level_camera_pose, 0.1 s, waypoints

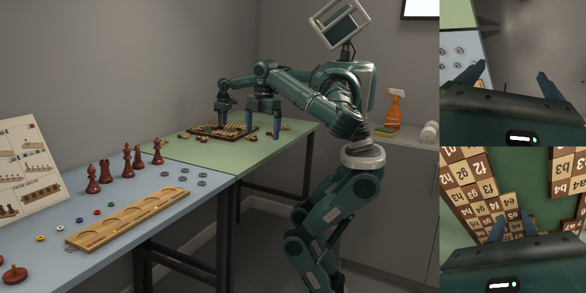R 24 533 2034, -1 100 0, -54 0 -84, 34. L 147 360 1266, 0 100 -1, 67 0 -74, 110. Base. Camera 1373, 1 31 95, 100 -2 0
R506633759499600500446500416034 L537590567500600499567500426110 B500500500

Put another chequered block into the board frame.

R510626764500600501432501426034
